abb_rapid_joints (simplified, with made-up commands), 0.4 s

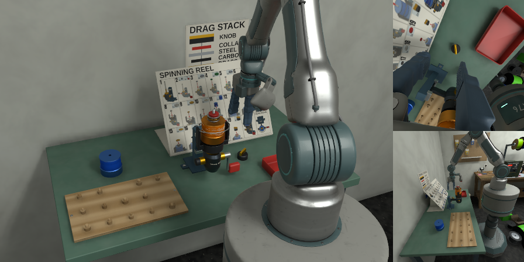R joints -6 32 113 -1 34 -118, 532 49 168, 1 0 -100, -83 -56 -1, 58. Torso joints 253. Base. Camera -631 266 836, 85 -4 -52, -3 -100 2
MoveAbsJ [-5.7,32.2,112.7,-0.6,34.1,-117.6], v10, fine, tool0;
g_MoveTo 57.8;
Set_torso [253.3];
Set_base [0.0,0.0,0.0];

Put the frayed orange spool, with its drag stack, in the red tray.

MoveAbsJ [-9.5,20.6,111.0,-0.3,48.1,-68.4], v300, fine, tool0;
g_MoveTo 63.8;
Set_base [0.2,-0.2,0.0];
